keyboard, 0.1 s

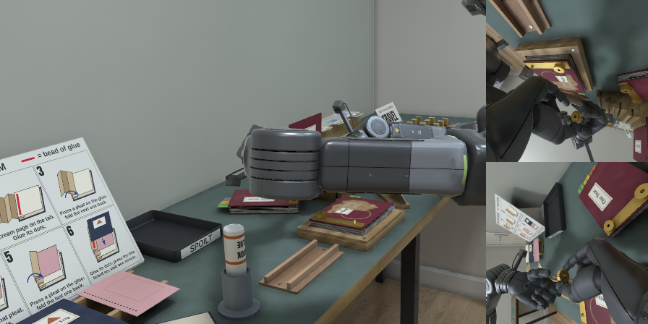R 144 366 1238, -35 -5 -94, -76 60 25, 9, tips 15 29 124, 16 63 125, 7 45 63, -10 42 56, -22 42 51. L 131 364 1201, 36 6 93, -53 -81 26, 19, tips 15 -23 124, 15 -71 125, 7 -44 73, -10 -41 63, -22 -40 58. Base. Camera 495, -2 26 96, 100 6 0

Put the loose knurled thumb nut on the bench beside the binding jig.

R> x9 L> a4 s9 i1 e5 j5 x1 ring 0 0 1
